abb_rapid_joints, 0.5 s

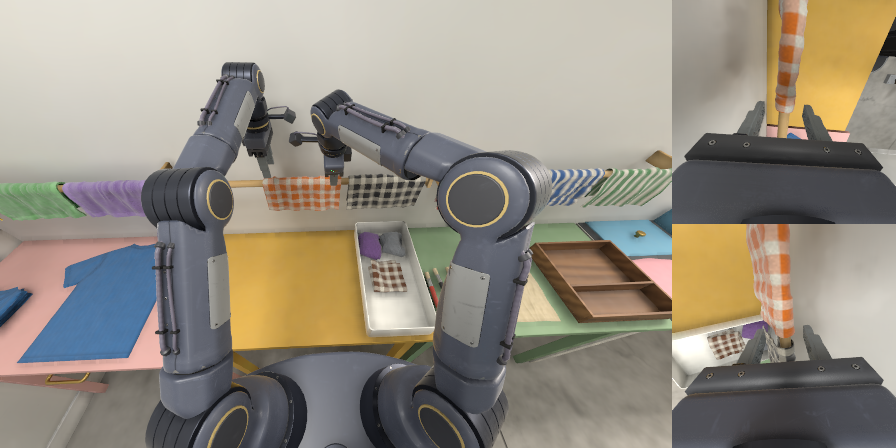R joints -31 38 0 66 -32 67 -53, 594 -24 412, 42 -1 -91, 91 0 42, 54. L joints -19 50 -18 31 -6 100 -85, 620 165 419, 4 0 -100, -100 2 -4, 54. Torso joints 592. Base. Head -3 49. Camera 52 -4 803, 66 -3 -75, -5 -100 0
T_ROB_R: MoveAbsJ [-30.8,37.6,0.3,65.9,-32.4,67.1,-53.0], vmax, fine, tool0;
T_ROB_R: g_MoveTo 54.2;
T_ROB_L: MoveAbsJ [-19.2,50.0,-18.5,31.5,-6.0,99.9,-85.3], vmax, fine, tool0;
T_ROB_L: g_MoveTo 54.5;
Set_torso [592.0];
Set_base [0.0,0.0,0.0];
Set_head [-3.0,48.7];

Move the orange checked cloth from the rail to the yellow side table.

T_ROB_R: MoveAbsJ [-29.1,40.8,0.8,62.7,-30.9,68.5,-54.8], vmax, fine, tool0;
T_ROB_L: MoveAbsJ [-17.9,52.4,-18.1,30.4,-5.6,100.6,-85.5], vmax, fine, tool0;
Set_head [-3.1,48.7];
